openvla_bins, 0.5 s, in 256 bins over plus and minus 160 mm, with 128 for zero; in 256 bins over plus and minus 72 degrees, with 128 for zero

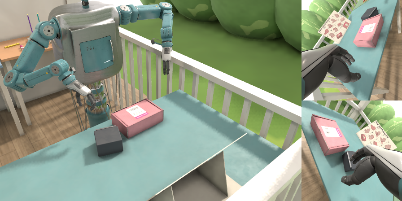R -320 25 1249, 3 84 54, 91 20 -36, 56, tips 15 11 124, 21 82 125, 4 82 125. L 88 -182 1526, 1 83 55, -5 -55 83, 40, tips 15 -19 124, 21 -75 125, 4 -74 125. Base. Camera 1628, -2 -84 -55

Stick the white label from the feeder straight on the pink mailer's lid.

79 129 110 128 118 123 150 128 128 128 128 128 128 128 128 128 128 128 128 128 128 128 107 128 128 128 128 128 128 128 128 128 128 128 128
